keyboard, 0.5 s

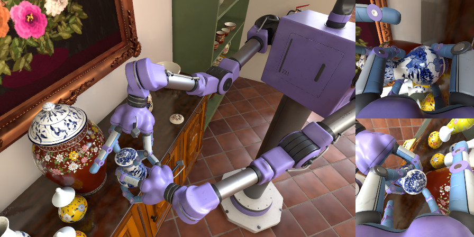R -165 564 416, -25 90 -35, -81 0 58, 67, tips 0 -42 178, 127 0 172, 1 44 178, -118 0 176. L -167 653 416, -80 21 57, 53 69 49, 93, tips 0 68 178, 46 0 178, -2 -44 178, -66 0 178. Camera 1701, 0 69 72, 100 0 0

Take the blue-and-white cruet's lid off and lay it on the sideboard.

R> r15 w1 x15 L> x15
